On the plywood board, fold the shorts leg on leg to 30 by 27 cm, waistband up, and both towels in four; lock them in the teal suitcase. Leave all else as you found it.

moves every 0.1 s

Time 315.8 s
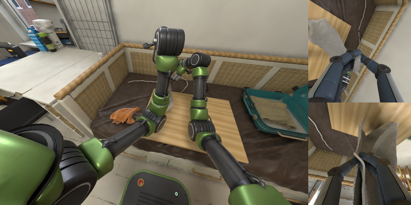C549 R525607394448585510511518402000t500493647i512506648m488508648e556618306 L510560384503574567483434573000t500505646i512496647m488495646e499613318 E514548

Ri500476486
hold
hold
hold
hold
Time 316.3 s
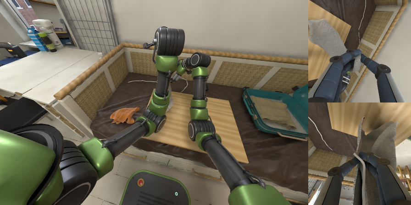C549 R525607394448585510511518402000t500493646i512506647m488508648e556618306 L510560384503574567483434573000t500505646i512496647m488495646e499613318 E514548

hold
hold
hold
hold
hold
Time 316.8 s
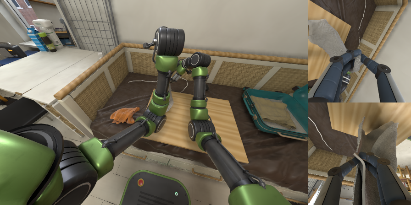C549 R525607394448585510511518402000t500493646i512506647m488508648e556618306 L510560384503574567483434573000t500505646i512496647m488495646e499613318 E514548

hold
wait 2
R506495496502503500500 L499496498501500499500
R512492493503505499500 L498494497
R519488490505508499500 L497492496501500498500
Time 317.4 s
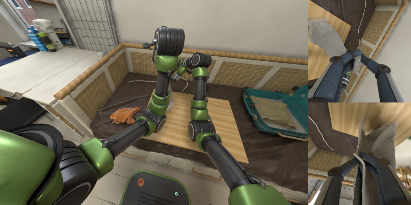C549 R526606394448585511510519402000t500493646i512506647m488508648e557619305 L510559384503574568483434573000t500505646i512496647m488495646e499613318 E514548

R522486488505509499500 L497492495
R524485486506511499500 L497492495501501498500
R525484485506511499500 L497492495501501498500
R526482483506512499500 L496492494501501497500
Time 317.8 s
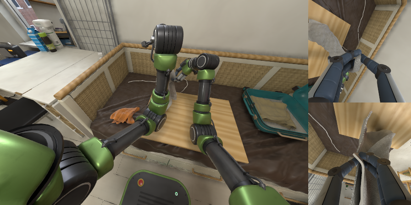C549 R534601390451584523499526403000t500493646i512506647m488507648e559623302 L509557383505573568481433572000t500505646i512496647m488495646e499612319 E514548

R527480482506512499500 L496493493501501497500
R527479482507513499500 L497494493501501497500
R527478481507514499500 L498495493501500497500
R527478480507514499500 L498495492501500497500
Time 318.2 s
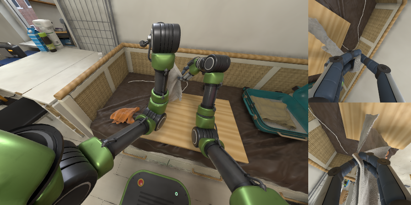C549 R543595385456582536485533407000t500493646i512506647m488507648e562626300 L508555381508572569480433572000t500505646i512496647m488495646e499611319 E514548

R527477479508515499500 L499496492502500497500
R526477478508515498500 L499496491502501497500
R524477478508516498500 L500498491502501497500
R523478478508516498500 L501498490501501496500
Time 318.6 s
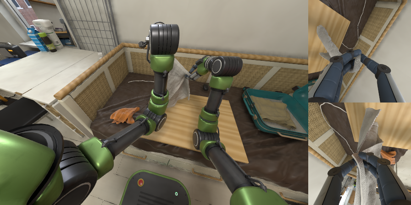C549 R552588379464579550471541414000t500493646i512506647m488507648e563628298 L508554379510570570478433571000t500505646i512496647m488495646e500612319 E514548

R522478478508516498500 L501499489501501496500
R521479478507515498500 L502500489
R520479477506515497500 L502501488501500497500
R519479477505515496500 L502502488502500497500
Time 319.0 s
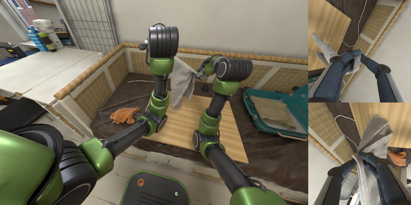C549 R558582373474575560459548422000t500493646i512506647m488507648e563629297 L509554376513569571476433570000t500505646i512496647m488495646e501613317 E514548

R518479477505514495500 L502502488
R517479477505514495500 L502502488502501498500
R516480477505514495500 L502503488501501498500
R515480477505514495500 L502504488501501498500
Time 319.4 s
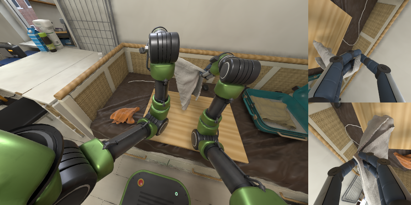C549 R565574366489572568449555434000t500494646i512505647m488508648e561628298 L510555372516568572475432569000t500505646i512496647m488495646e502615315 E514548

R514481477504513495500 L502504487501500498500
R513481477504513495500 L502504487502500498500
R512482477504513496500 L502505488502500497500
R511483478504512496500 L501505488
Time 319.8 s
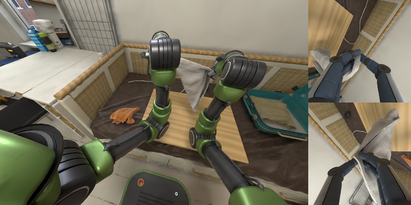C549 R569568359503569572443561444000t500494646i512505647m488508648e557626300 L512557369518566573474432568000t500504646i512496647m488495647e503618311 E514548

R510484479504512496500 L501506489501500498500
R509485481503511496500 L500505489501500498500
R508486482503510496500 L500506490
R508487483503510496500 L500506490501499498500
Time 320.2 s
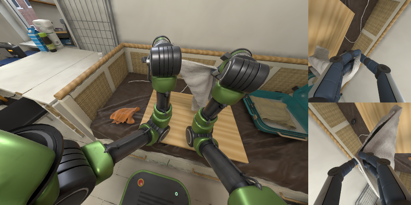C549 R572564353514566574440565453000t500494646i512505647m488508648e553624302 L513559365520565573473432568000t500504646i512496647m488495647e504620308 E514548

R507488484503509497500 L499505491
R506491488 L498503494501499499500
hold
hold
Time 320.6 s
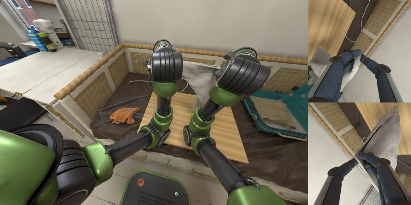C549 R573561349520564574439567459000t500494646i512505647m488509648e550623302 L514561363521564574472431567000t500504645i512496647m488494647e504623306 E514548

hold
hold
hold
hold
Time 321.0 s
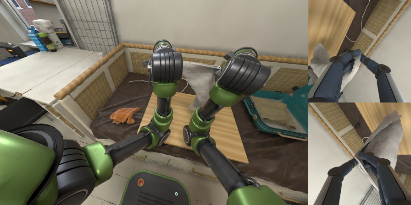C549 R573561349521564574438568459000t500494646i512505647m488509648e550623302 L515561363521564574473431567000t500504645i512496647m488494647e504623306 E514548

hold
hold
hold
hold
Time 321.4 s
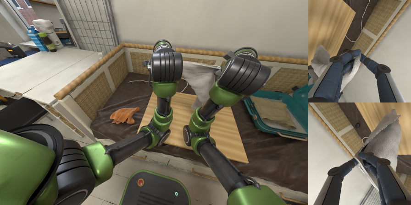C549 R573561349521564574438568459000t500494646i512505647m488509648e550623302 L515561363521564574473431567000t500504645i512496647m488494647e504623306 E514548

hold
hold
hold
hold
